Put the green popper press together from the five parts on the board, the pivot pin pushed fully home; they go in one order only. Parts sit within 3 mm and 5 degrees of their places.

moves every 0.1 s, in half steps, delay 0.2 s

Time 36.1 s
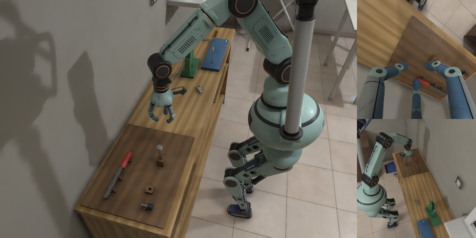C544 R478703460500600501477500403041t500471647i525514647m475514646e545592487

R486542434
R490538461
R495528482
R499514496
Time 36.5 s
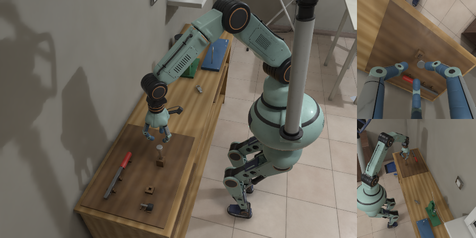C544 R474710443500600500477500403041t500471647i525514647m475514646e538600477

hold
hold
hold
R498514501
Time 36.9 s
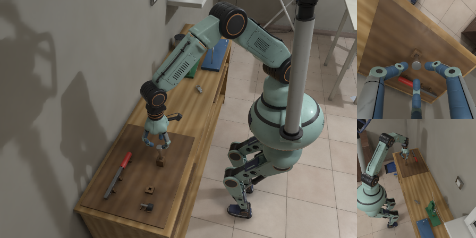C544 R473715439499600500477500403041t500471647i525514647m475514646e537603475

R500526500
R500532500
R500530500t500505500i496498500m504498500
R500522500
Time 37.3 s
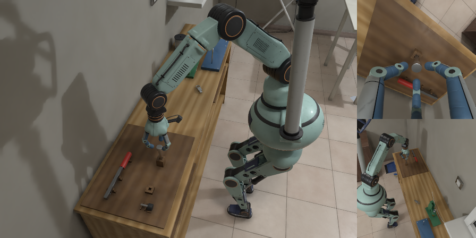C544 R473718439499600500477499403041t500471647i525514647m475514646e536604475

R500514500t500505500i496498500m504498500
Rt500505500i496497500m504498500
Rt500505500i496497500m504498500
Rt500505500i496497500m504497500
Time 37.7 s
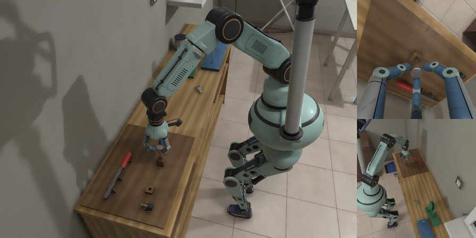C544 R473723439499600500477499403032t500477647i521512647m479512646e534606474

Rt500505500i495498500m504497500
Rt500500499i499500500m504497500
Rt500501499i498499499m501500499
Rt500506497i492495496m506496496
Rt500512496i486492493m511494494
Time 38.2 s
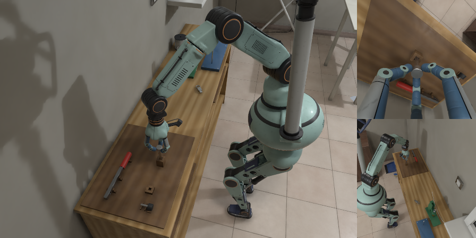C544 R473723439499600500477499403023t500481647i518510647m483509647e534606474

Rt500511496i487492494
R500500500
Rt500509496m511494495
R500496500
R500490500
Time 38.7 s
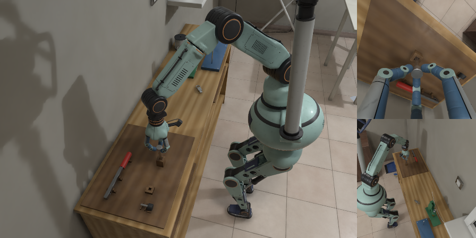C544 R473723439499600500477499403021t500483646i516510647m484509646e534606474

R500478500
R500468500
R500456500
R500450500t500510496i487490493m512493494
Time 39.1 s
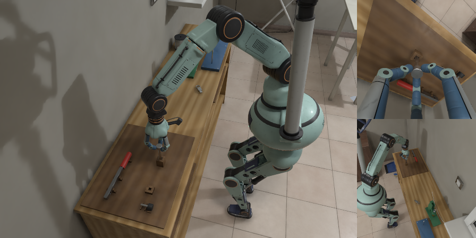C544 R473721439499600500477500403021t500483646i516510647m484509646e535605474

R500454500t500511495i485489492m514492493
R500470500t500513494i484488490m516491492
R500482500
R500494500i483489490m515492492
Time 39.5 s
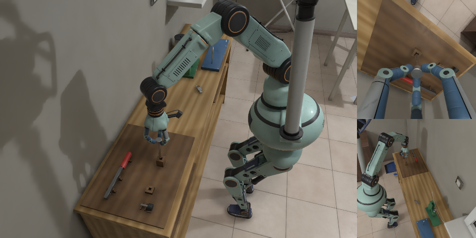C544 R474711439499600500477499403020t500482647i517510647m485509646e538601476

hold
hold
R501486509
R503472522
R511462551
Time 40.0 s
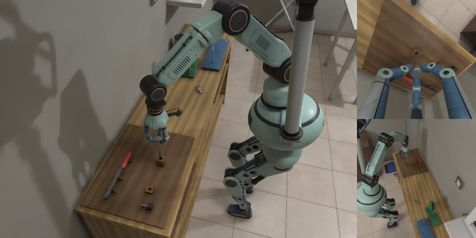C544 R473709439499600500477500403020t500482646i517509647m485509646e539600476

R517458578
R520460596
R520464603502500499500
R520468603
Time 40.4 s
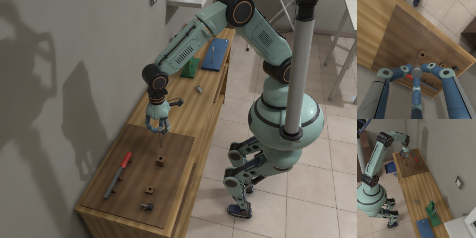C544 R475702449499600500477499403020t500482646i517509647m485509646e543594482

R520468603
R522468602
R522468606
R521470604
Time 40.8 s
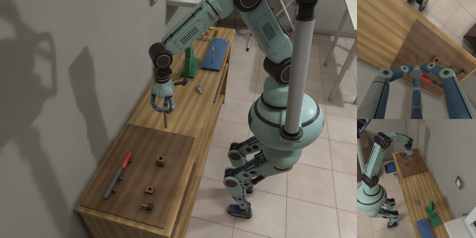C544 R480695471499600500477500403020t500482646i517509647m485509646e552586493

R522472606
R521472604
R520472603
R521472604m514491492
